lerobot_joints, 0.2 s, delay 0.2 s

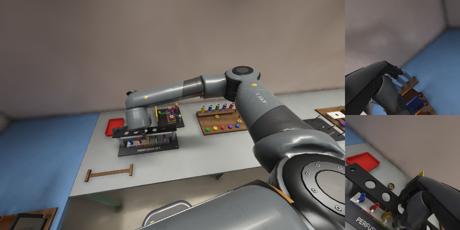R joints 81 41 -82 105 -130 82 -86, 503 10 150, -2 -2 -100, 99 -15 -2, 35, tips 17 18 124, 26 69 125, 6 69 124, -13 42 57. L joints 35 141 -62 111 -91 52 -101, 349 602 287, 0 0 -100, -23 -97 0, 96, tips 17 13 122, 29 -106 123, 6 -107 125, -18 -107 121. Torso joints 657. Base. Head -17 48. Camera 125 -23 650, 64 -20 -74, -30 -95 0
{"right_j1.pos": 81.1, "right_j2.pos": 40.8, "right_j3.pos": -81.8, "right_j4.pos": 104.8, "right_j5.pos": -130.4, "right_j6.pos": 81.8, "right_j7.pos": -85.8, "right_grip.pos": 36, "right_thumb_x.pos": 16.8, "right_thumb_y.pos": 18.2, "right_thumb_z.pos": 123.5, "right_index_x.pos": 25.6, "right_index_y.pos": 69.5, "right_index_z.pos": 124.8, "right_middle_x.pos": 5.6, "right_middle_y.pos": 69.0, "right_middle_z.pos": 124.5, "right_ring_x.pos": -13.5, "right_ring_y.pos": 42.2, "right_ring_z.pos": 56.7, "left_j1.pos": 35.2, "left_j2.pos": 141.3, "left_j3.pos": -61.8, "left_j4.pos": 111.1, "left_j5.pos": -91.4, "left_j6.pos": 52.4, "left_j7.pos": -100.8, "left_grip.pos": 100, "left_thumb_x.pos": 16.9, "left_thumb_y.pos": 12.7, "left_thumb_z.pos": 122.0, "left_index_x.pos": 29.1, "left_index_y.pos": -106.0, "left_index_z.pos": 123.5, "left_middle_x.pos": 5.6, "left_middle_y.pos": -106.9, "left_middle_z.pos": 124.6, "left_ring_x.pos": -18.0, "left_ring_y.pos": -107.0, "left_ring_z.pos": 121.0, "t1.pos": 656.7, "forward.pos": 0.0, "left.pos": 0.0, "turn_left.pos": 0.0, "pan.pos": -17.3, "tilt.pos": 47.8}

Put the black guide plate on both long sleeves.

{"right_j1.pos": 80.5, "right_j2.pos": 40.2, "right_j3.pos": -82.4, "right_j4.pos": 104.3, "right_j5.pos": -131.3, "right_j6.pos": 81.0, "right_j7.pos": -85.8, "right_grip.pos": 21, "right_thumb_x.pos": 18.5, "right_thumb_y.pos": 39.6, "right_thumb_z.pos": 119.3, "right_index_x.pos": 24.5, "right_index_y.pos": 60.2, "right_index_z.pos": 122.6, "right_middle_x.pos": 5.6, "right_middle_y.pos": 58.2, "right_middle_z.pos": 120.6, "right_ring_x.pos": -13.3, "right_ring_y.pos": 41.4, "right_ring_z.pos": 57.5, "left_j1.pos": 35.2, "left_j2.pos": 141.3, "left_j3.pos": -61.9, "left_j4.pos": 111.0, "left_j5.pos": -91.4, "left_j6.pos": 52.3, "left_j7.pos": -100.8, "left_grip.pos": 100, "left_thumb_x.pos": 16.8, "left_thumb_y.pos": 12.6, "left_thumb_z.pos": 122.0, "left_index_x.pos": 29.1, "left_index_y.pos": -106.0, "left_index_z.pos": 123.5, "left_middle_x.pos": 5.6, "left_middle_y.pos": -106.9, "left_middle_z.pos": 124.6, "left_ring_x.pos": -18.0, "left_ring_y.pos": -107.0, "left_ring_z.pos": 121.0, "t1.pos": 656.8, "forward.pos": 0.0, "left.pos": 0.0, "turn_left.pos": 0.0, "pan.pos": -17.3, "tilt.pos": 47.8}
